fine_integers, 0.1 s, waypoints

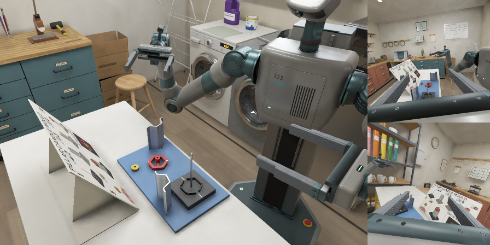R 395 -449 1168, 87 49 -7, 49 -86 9, 128. L 540 95 1188, -14 -99 -7, -99 14 5, 128. Base. Camera 1023 202 1567, -65 -50 -58, -61 80 -1
39453,-44917,116845,-20181,-6291,-19212,12800,54015,9520,118774,11793,-12907,10349,12800,0,0,0

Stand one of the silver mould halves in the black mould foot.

39453,-44917,116845,-20181,-6291,-19212,8800,54015,9520,118774,11793,-12907,10349,12800,0,0,0
